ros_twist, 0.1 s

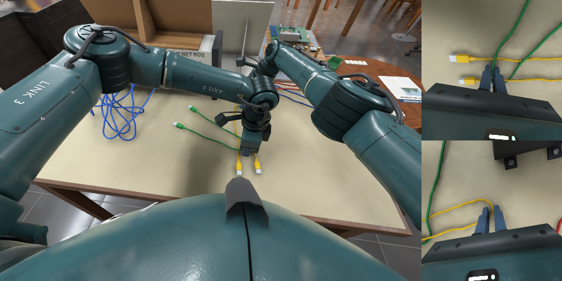R 638 -35 16, 0 36 -93, 100 3 1, 12. L 429 -53 12, 0 0 -100, 100 -10 0, 7. Base. Head 8 52. Camera 103 11 464, 61 9 -79, 14 -99 0

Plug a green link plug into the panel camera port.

right_twist: {linear: {x: 0.000, y: 0.000, z: 0.000}, angular: {x: 0.00, y: 0.00, z: 0.00}}
right_gripper: {position: 0.000}
left_twist: {linear: {x: 0.000, y: 0.000, z: 0.000}, angular: {x: 0.00, y: 0.00, z: 0.00}}
left_gripper: {position: 0.000}
cmd_vel: {linear: {x: 0.000, y: 0.000}, angular: {z: 0.00}}
head: {pan: 0.00, tilt: 0.00}
